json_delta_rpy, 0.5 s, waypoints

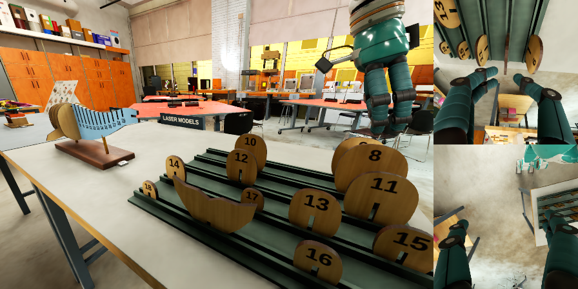R 291 -329 1333, 0 0 -100, 0 100 0, 126, tips 0 -75 146, 12 74 147, -12 74 147. L 562 28 1008, 1 -29 -96, 98 19 -4, 26, tips 0 22 146, 12 -21 147, -12 -21 147. Base. Head 41 20. Camera 178 61 1064, 71 62 -34, 66 -75 0

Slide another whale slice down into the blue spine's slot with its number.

{"right": {"position": {"x": 0.0, "y": 0.4, "z": 0.0}}, "left": {"position": {"x": 0.7, "y": -1.3, "z": -4.3}, "rotation": {"roll": -0.2, "pitch": -0.1, "yaw": 0.0}, "grip": 0.21, "thumb": {"thumb_x": 0.0, "thumb_y": 0.3, "thumb_z": 0.1}, "index": {"index_x": 0.0, "index_y": -0.1, "index_z": -0.1}, "middle": {"middle_x": 0.0, "middle_y": -0.1, "middle_z": 0.0}}, "base": {"forward": 0.0, "left": 0.1, "turn_left": 0.0}, "head": {"pan": -0.1, "tilt": 0.0}}
